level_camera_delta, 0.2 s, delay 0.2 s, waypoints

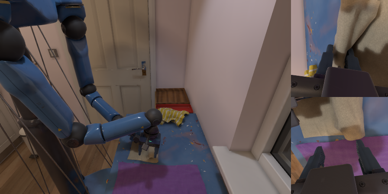R -18 610 527, -15 99 2, 98 16 -12, 66. L 7 650 635, 79 61 -9, -61 79 7, 27. Base. Camera 1504, -2 48 87, 100 5 0

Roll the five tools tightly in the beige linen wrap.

R506496529500500498500 L498498500498500474500 B500500500
